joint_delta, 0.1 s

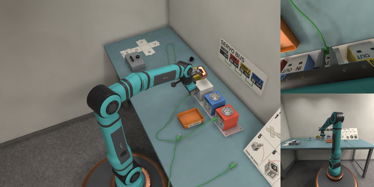R joints -17 -6 117 -7 55 26, 609 148 859, 25 -2 -97, 10 99 0, 14. Base. Camera -64 -803 2000, 24 68 -69, 89 -43 -12

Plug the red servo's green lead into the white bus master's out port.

R503507494500499497486
